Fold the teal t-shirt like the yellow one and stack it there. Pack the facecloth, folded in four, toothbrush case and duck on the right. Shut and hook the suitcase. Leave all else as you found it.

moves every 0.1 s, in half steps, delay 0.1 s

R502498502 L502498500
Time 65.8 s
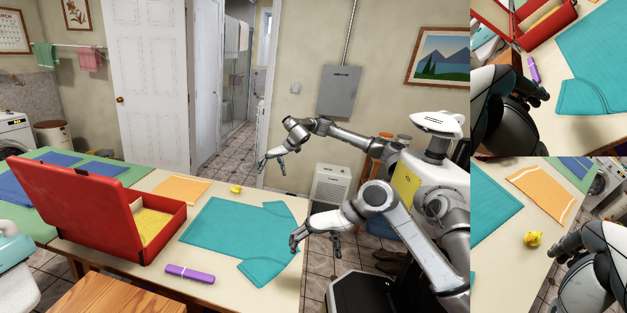C523 R552637520500600500403500523104t509490633i525612635m507613635r489613631e628594585 L562627384500600500597500477103t509510633i525388635m506387635r489387631e637627325

R502496500 L502496502
R502492500e498496498 L504490502e498492502
R504484500e498488498 L504482500e498486502
R504476502e498480500 L504476500e498478502
R504470502e498474498 L502470502e498472502
R502464502e498466498 L502462502e498464502
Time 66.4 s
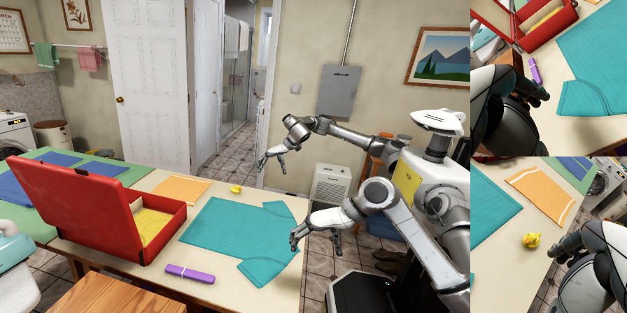C523 R552633520500600500403500523104t509490633i525612635m507613635r489613631e628589586 L562623384500600500597500477103t509510633i525388635m506387635r489387631e637622325

R502458500e498460498 L502456500e498458500
R502450500e498456498 L504450500e498452500
R504444500e498454498 L504444500e496448502
R504440502e498452498 L504440502e494446501
R502448502e498454498 L502448502e496450502
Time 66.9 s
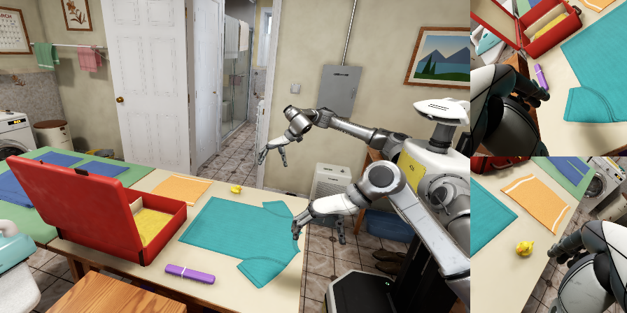C523 R552620520500600500403500523104t509490633i525612635m507613635r489613631e628577585 L562610384500600500597500477103t509510633i525388635m506387635r489387631e637610325

R502454502e498456498 L502452502e498454502
R502456500e498458498 L502454500e498456502
R504454500e498458498 L504454500e498456502
R504456502e498460498 L504456502e498458502
R504454502e498460498 L504454502e498456502
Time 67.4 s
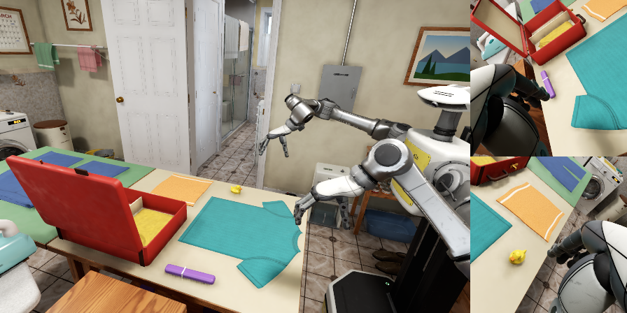C523 R552609520500600500403500523104t509490633i525612635m507613635r489613631e628566585 L562598384500600500597500477103t509510633i525388635m506387635r489387631e637599325

R502456502e498460498 L504456502e498458502
R502456500e498460498 L504454500e498456502
R504456500e498460498 L502454500e498458502
R504456500e498460498 L502454500e498456502
R504458502e498460498 L504458502e498458502
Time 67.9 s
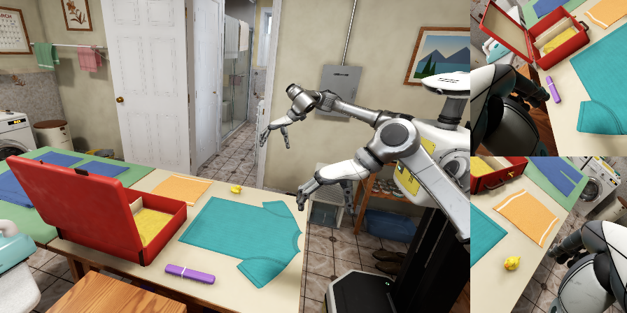C523 R552599520500600500403500523104t509490633i525612635m507613635r489613631e628555585 L562588384500600500597500477103t509510633i525388635m506387635r489387631e637588325

R502456502e498460498 L504458502e498458502
R502456502e498460498 L504456502e498458502
R502452502e498458498 L504452502e496454502
R504458502e498462498 L504456500e498458502
R504458502e498462498 L502458500e498460502
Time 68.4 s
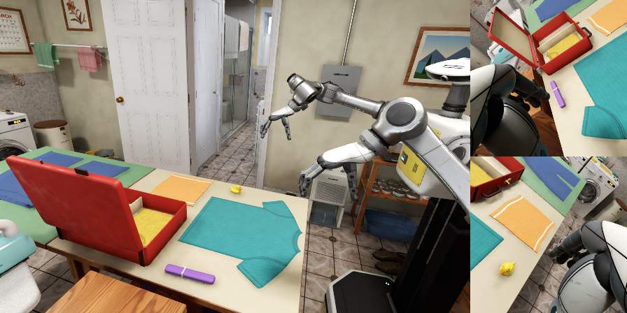C523 R551588520500600500403500523104t509490633i525612635m507613635r489613631e628544585 L562577384500600500597500477103t509510633i525388635m506387635r489387631e637577325

R504460500e498462498 L502458502e498460502
R502456500e496460498 L504456502e496458502
R504454500e498458498 L504452502e498456502
R504452502e498456498 L504450500e498454502
R504450502e498456498 L504450500e498452502
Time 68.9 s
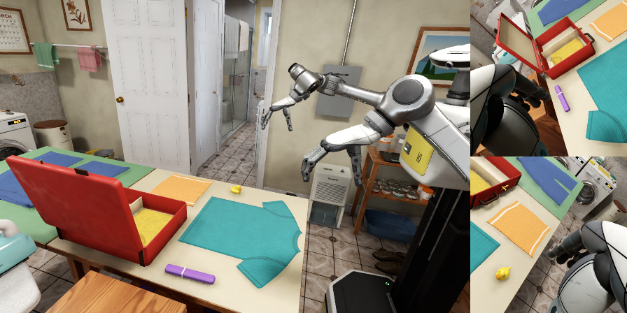C523 R552577520500600500403500523104t509490633i525612635m507613635r489613631e628533585 L562567384500600500597500477103t509510633i525388635m506387635r489387631e637566325

R504450502e498456498 L504452502e498452502
R504452502e498456498 L504452502e496454502
R502454502e498458498 L504452502e496454502
R502456502e496460498 L504454500e496456502
R504454500e496458498 L502452500e498454502
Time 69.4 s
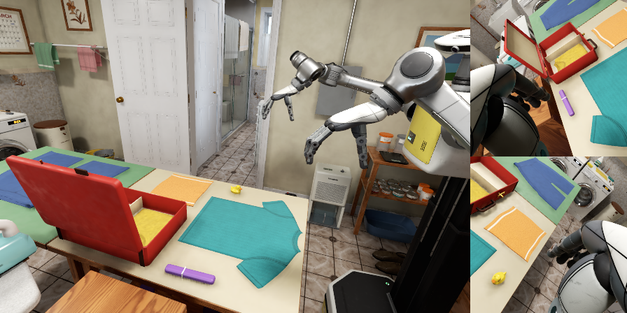C523 R551564520500600500403500523104t509490633i525612635m507613635r489613631e628521585 L562554384500600500597500477103t509510633i525388635m506387635r489387631e637554325

R504454500e498456498 L504452502e498454502
R504450500e498456498 L504450502e496452502
R504452502e498458498 L504454502e496456502
R504458502e498462498 L504458500e498458502
R502460502e498462498 L504458502e498460502
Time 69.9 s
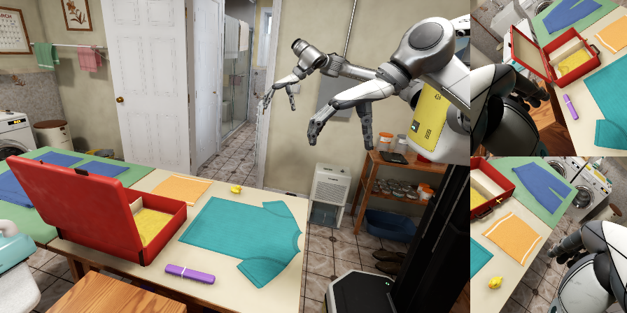C523 R552554520500600500403500523104t509490633i525612635m507613635r489613631e628510585 L562543384500600500597500477103t509510633i525388635m506387635r489387631e637543325

R502458502e496462498 L504456502e496458502
R504458502e496462498 L504458502e498458502
R504464502e498464500 L504464500e500464502
R504470500e498470498 L504470500e500470502
R504480500e498480498 L504478502e498480502
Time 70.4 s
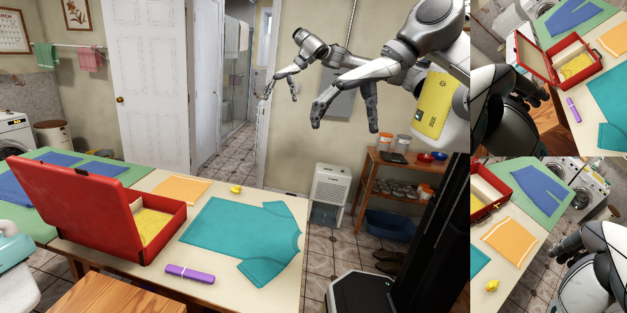C523 R551544520500600500403500523104t509490633i525612635m507613635r489613631e628500586 L562534384500600500597500477103t509510633i525388635m506387635r489387631e637533325

R504488502 L504486502e496488502
R502492502
hold
hold
hold
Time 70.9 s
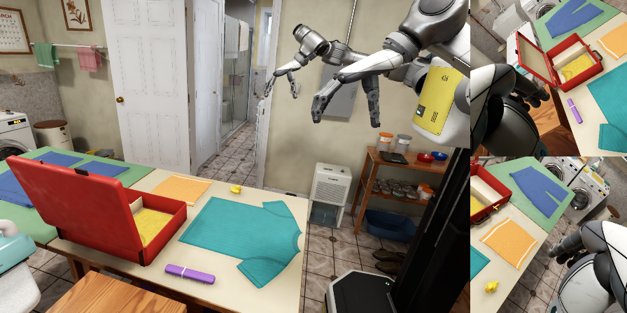C523 R551542520500600500403500523104t509490633i525612635m507613635r489613631e628499585 L562532384500600500597500477103t509510633i525388635m506387635r489387631e637532325

E496501
E479508
E449520
E414534
E382546
E361554
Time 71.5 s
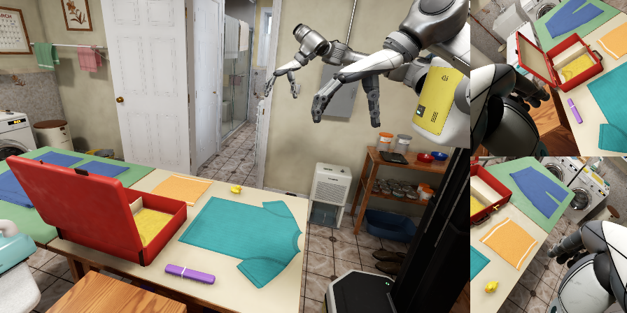C523 R551542520500600500403500523104t509490633i525612635m507613635r489613631e628499585 L562532384500600500597500477103t509510633i525388635m506387635r489387631e637532325

E353557
E360554
E381546
E414533
hold
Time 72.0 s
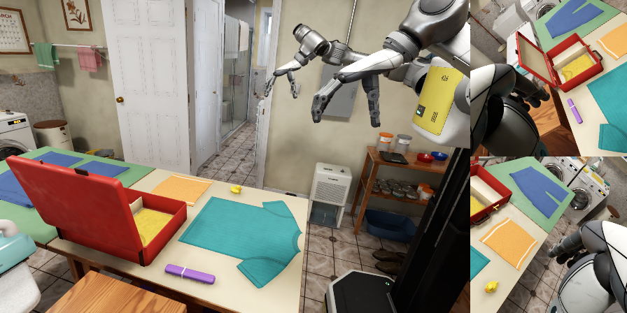C523 R551542520500600500403500523104t509490633i525612635m507613635r489613631e628499585 L562532384500600500597500477103t509510633i525388635m506387635r489387631e637532325

hold
hold
hold
hold
hold
hold
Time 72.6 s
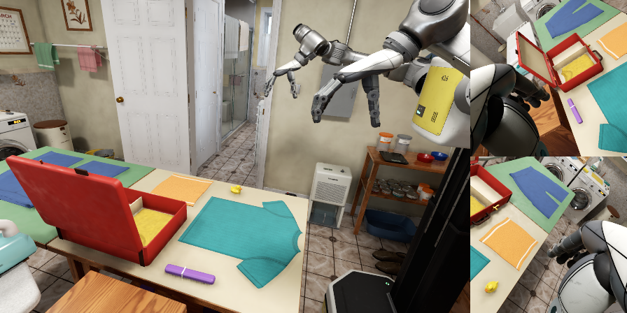C523 R551542520500600500403500523104t509490633i525612635m507613635r489613631e628499585 L562532384500600500597500477103t509510633i525388635m506387635r489387631e637532325

E505497
E525487
E557470
E591452
E615440
E621437
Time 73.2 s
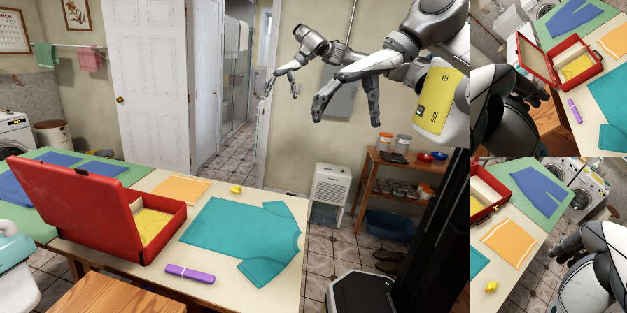C523 R551542520500600500403500523104t509490633i525612635m507613635r489613631e628499585 L562532384500600500597500477103t509510633i525388635m506387635r489387631e637532325

E607444
E576460
hold
hold
hold
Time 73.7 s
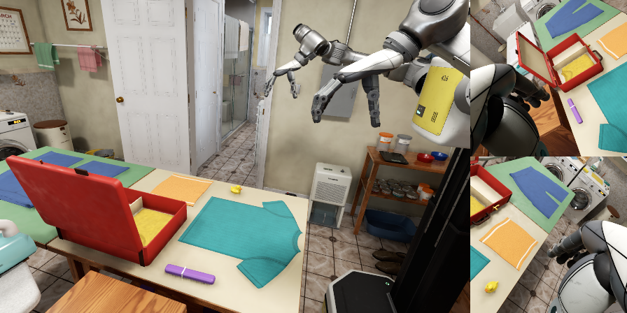C523 R551542520500600500403500523104t509490633i525612635m507613635r489613631e628499585 L562532384500600500597500477103t509510633i525388635m506387635r489387631e637532325

hold
hold
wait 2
B500497503
B500490510
B500480521
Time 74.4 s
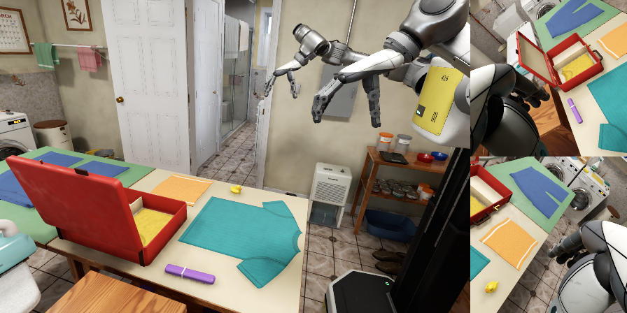C523 R551542519500600500402500522104t509490633i525612635m507613635r489613631e627499586 L563532383500600501598500478103t509510633i525388635m506387635r489387631e639532325

B501469532
B502459541
B502451550
B503443558
B504437565
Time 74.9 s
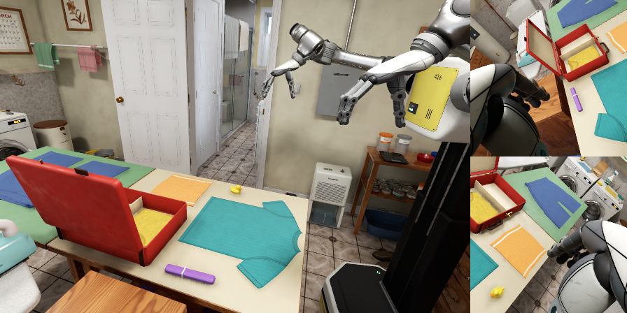C523 R548542516500600500400500504104t509490633i525612635m507613635r489613631e613499594 L584532384500600500600500496103t509510633i525388635m506387635r489387631e664531337

B504432570
B504430573
B505427575
B505428574
B505429573
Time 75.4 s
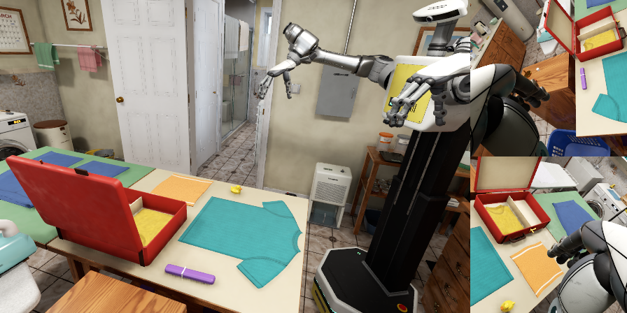C523 R544542508500600500402500481104t509490633i525612635m507613635r489613631e586499599 L610532389500600500598500519103t509510633i525388635m506387635r489387631e702532365

B504433569
B504437565
B503444558
B502452550
B501461540
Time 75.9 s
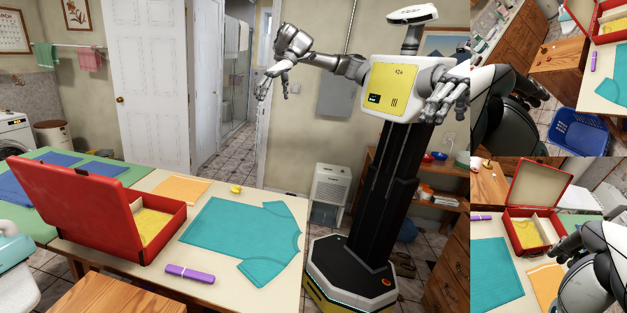C523 R542542502500600500408500460104t509490633i525612635m507613635r489613631e564499599 L632532399500600500592500540103t509510633i525388635m506387635r489387631e727532396

B501470531
B501480520
B500491509
hold
hold
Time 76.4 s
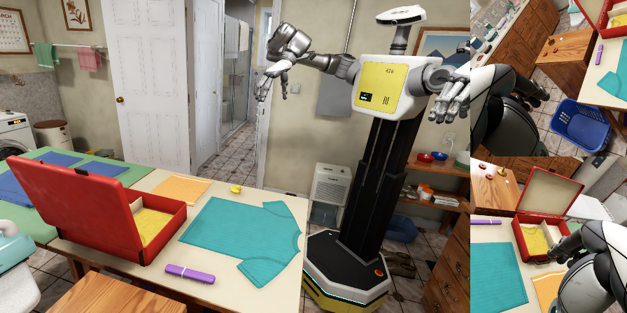C523 R541542500500600500411500454104t509490633i525612635m507613635r489613631e557499598 L637532403500600500589500546103t509510633i525388635m506387635r489387631e733532406

hold
hold
hold
hold
hold
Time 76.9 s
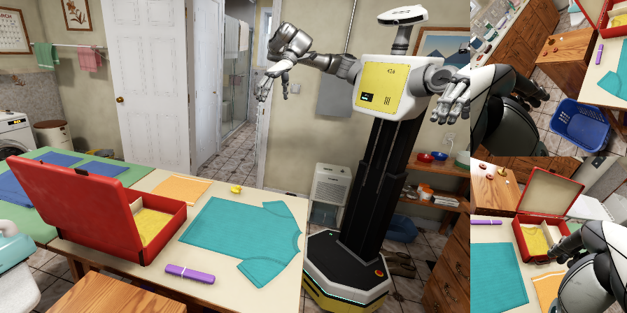C523 R541542500500600500411500454104t509490633i525612635m507613635r489613631e557499599 L638532403500600500589500546103t509510633i525388635m506387635r489387631e733532406

hold
hold
B500498502
B500492508
B500483517
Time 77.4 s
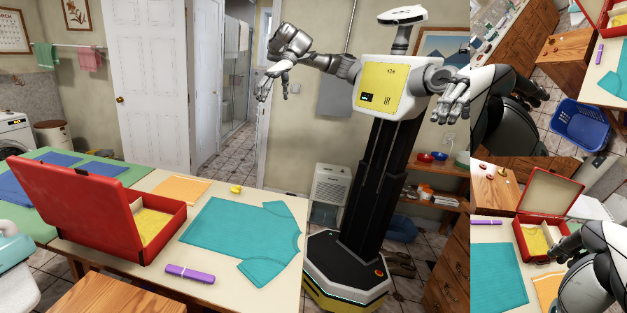C523 R542542498500600501411500454104t509490633i525612635m507613635r489613631e556498598 L639532402500600501589500546103t509510633i525388635m506387635r489387631e734532407

B500473528
B501463538
B502454547
B502447555
B503441562
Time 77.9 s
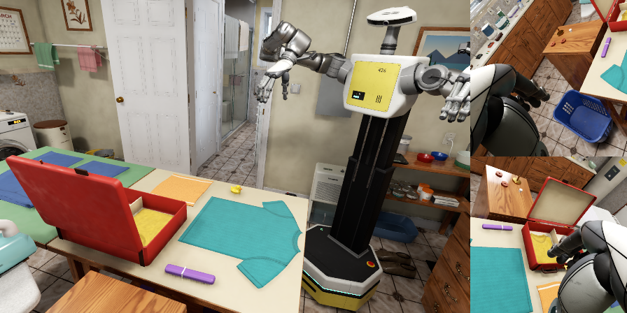C523 R542542495500600500419500442104t509490633i525612635m507613635r489613631e542499595 L651532413500600500581500558103t509510633i525388635m506387635r489387631e745532431

B504435568
B504430572
B504428575
B504427576
B505427576
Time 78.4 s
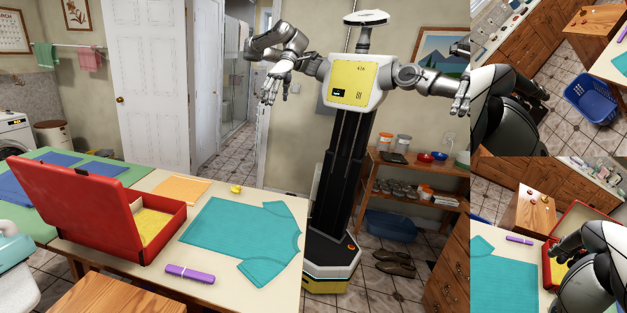C523 R544542486500600500436500423104t509490633i525612635m507613635r489613631e519499583 L670532435500600500564500577103t509510633i525388635m506387635r489387631e757532476

B504428574
B504431571
B503436567
B503442561
B502448554
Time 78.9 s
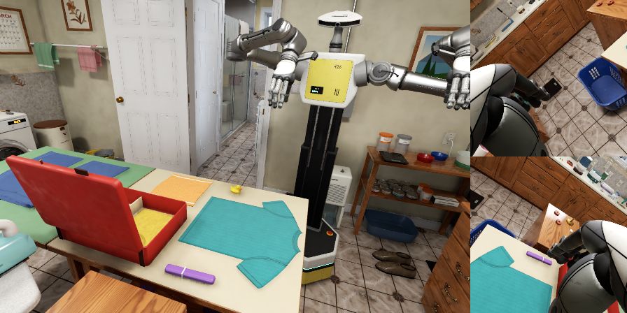C523 R548542478500600500459500409104t509490633i525612635m507613635r489613631e500499567 L683532462500600500541500591103t509510633i525388635m506387635r489387631e757532521

B502456545
B501465536
B501475526
B500485516
B501492507
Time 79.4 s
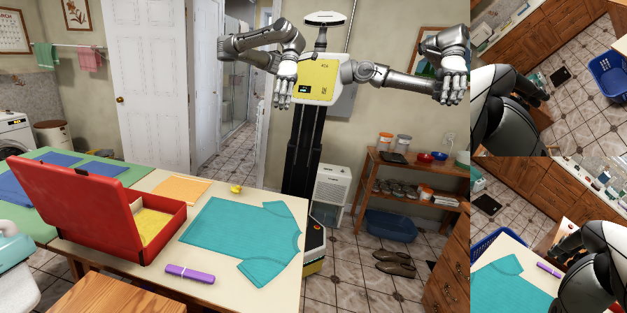C523 R549542475500600500468500405104t509490633i525612635m507613635r489613631e492499557 L685532473500600500532500595103t509510633i525388635m506387635r489387631e753532542

B503491501
B509480500
B514467500
B519455500
B522447499
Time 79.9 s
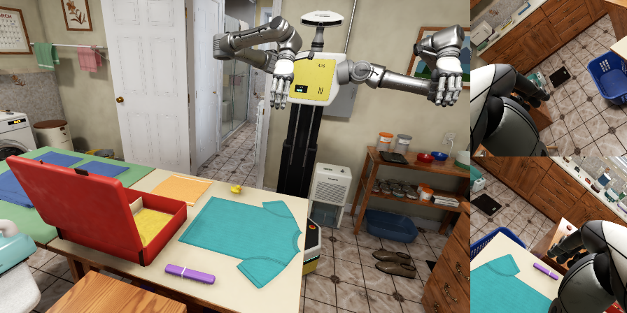C523 R538542474499600500468500405104t509490633i525612635m507613635r489613631e478499557 L675532472499600500532500595103t509510633i525388635m506387635r489387631e739531541

B525442500
B526440500
B525441500
B523446500
B520454500
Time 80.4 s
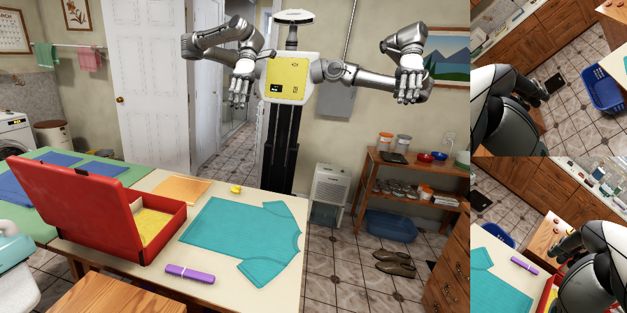C523 R505542471500600500468500405104t509490633i525612635m507613635r489613631e447498553 L641532470500600500532500595103t509510633i525388635m506387635r489387631e708532539

B516464500
B510475500
hold
hold
hold
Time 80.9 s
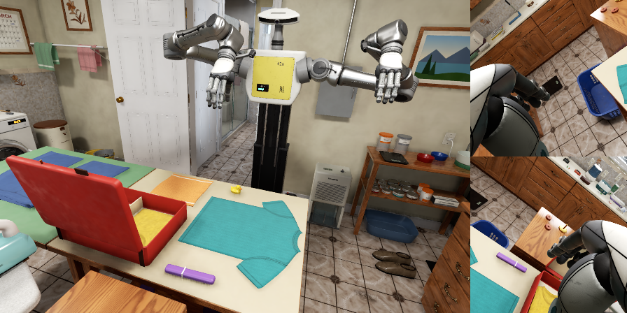C523 R492542471500600500468500405104t509490633i525612635m507613635r489613631e435498553 L628531469500600500532500595103t509510633i525388635m506387635r489387631e696532538

hold
hold
hold
hold
hold
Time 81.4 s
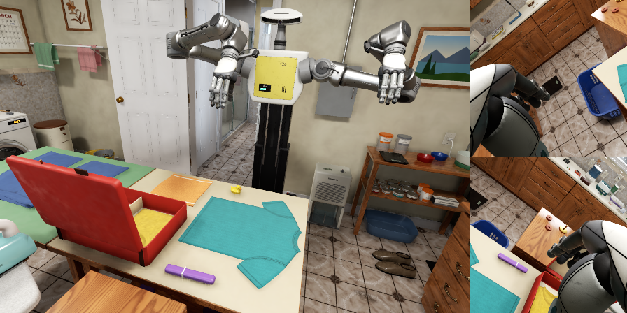C523 R493543471500600501468501405104t509490633i525612635m507613635r489613631e435499553 L629532469500600500532500595103t509510633i525388635m506387635r489387631e696532538

hold
hold
hold
B503500500
B512500500
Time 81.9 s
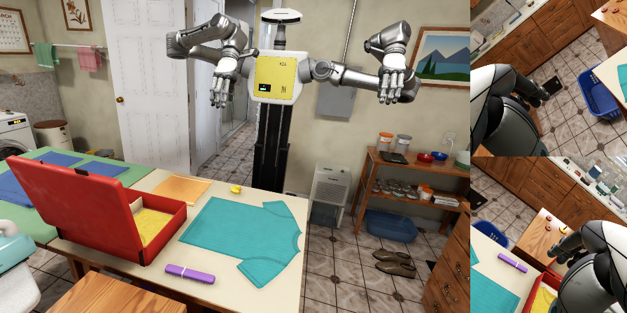C523 R494542471500600500468500405104t509490633i525612635m507613635r489613631e435499552 L630532469500600500532500595103t509510633i525388635m506387635r489387631e696532538

B523500500
B530500500
B527500500
B517500500
hold
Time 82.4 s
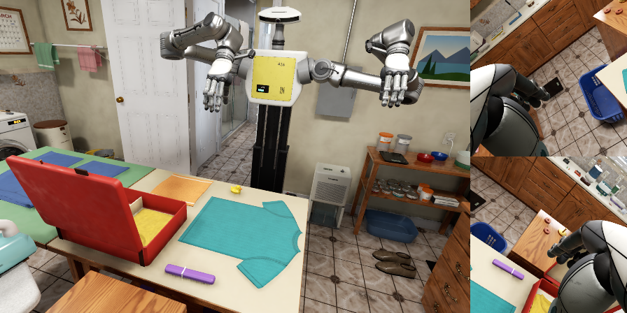C523 R489544457500600501468501405104t509490633i525612635m507613635r489613631e432499541 L625533455500600501532499595103t509510633i525388635m506387635r489387631e692532527

hold
hold
hold
hold
hold
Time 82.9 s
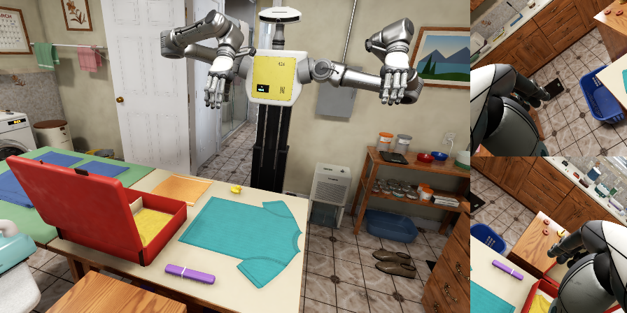C523 R490542460500600500468500405104t509490633i525612635m507613635r489613631e432499541 L626532458500600500532500595103t509510633i525388635m506387635r489387631e692532527

hold
hold
hold
hold
hold
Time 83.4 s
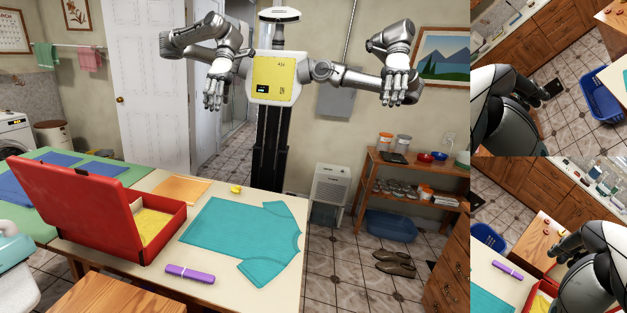C523 R490542460500600500468500405104t509490633i525612635m507613635r489613631e431498541 L626532458500600500532500595103t509510633i525388635m506387635r489387631e692532527

R497508499 L497506499
R497518499e503518497 L497514497e499514496
R498524501e503528497 L498524501e499524496
R498530505e501538497 L500532506e499534496
R500536506e501542497 L500538506e499540498
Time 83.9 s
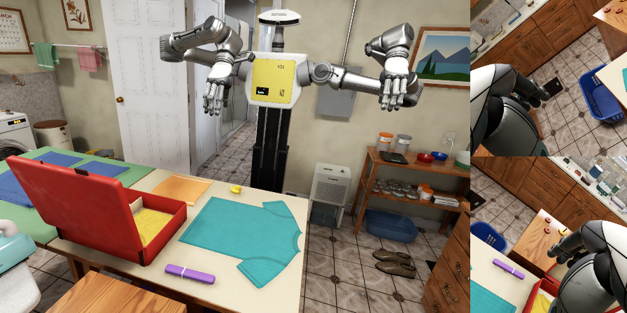C523 R490548459500600500468500405104t509490633i525612635m507613635r489613631e432503541 L626538457500600500532500595103t509510633i525388635m506387635r489387631e692536527

R500550506e501550497 L498548507e497548499
R499552503e502552495 L498550505e497550499
R496544501e501546497 L499542503e497542497
R497540503e501542497 L499540503e499538496
R498540505e503542497 L499538503e499540496
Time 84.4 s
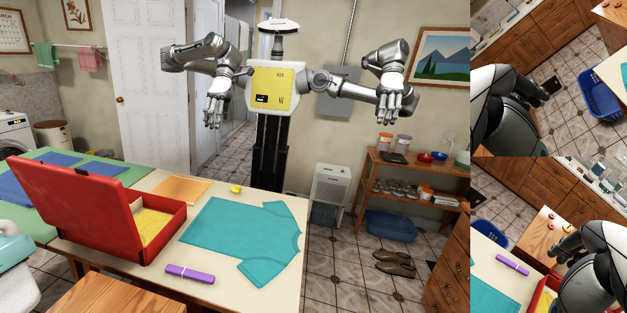C523 R490559459500600500468500405104t509490633i525612635m507613635r489613631e431515541 L626549457500600500532500595103t509510633i525388635m506387635r489387631e692548527

R499538504e503544497 L499538504e499540496
R499538503e503546497 L499540504e499542496
R499542503e503548497 L499542504e499544496
R499546503e503550497 L499544503e496546495
R499546503e503548497 L499544503e497546497
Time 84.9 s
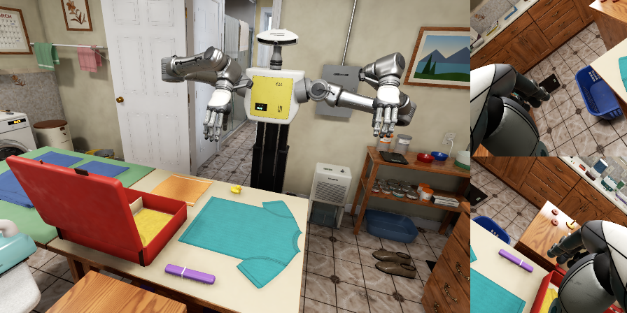C523 R490571459500600500468500405104t509490633i525612635m507613635r489613631e431526541 L626560458500600500532500595103t509510633i525388635m506387635r489387631e692559527

R499542503e501546497 L498542505e499544496
R499542504e501548497 L498542505e499544496
R499544504e501548497 L499544504e499544496
R499546504e501550497 L499546503e499546496
R499544503e501550497 L499544503e499546496
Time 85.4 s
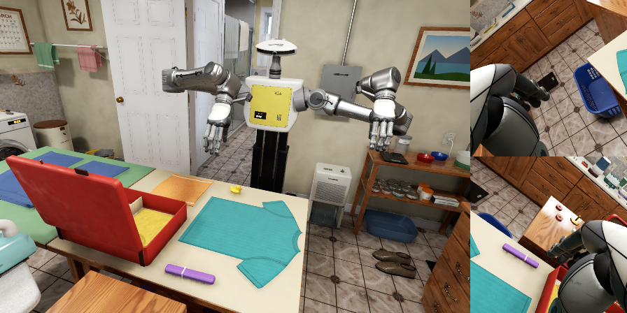C523 R490584460500600500468500405104t509490633i525612635m507613635r489613631e432538541 L626573458500600500532500595103t509510633i525388635m506387635r489387631e692571527

R497542503e501548497 L499542503e499544496
R497544503e501548497 L499542504e499544496
R499544503e501548497 L499544504e499546496
R499546503e503550497 L499546504e499548496
R499546503e503550497 L499546503e499548496
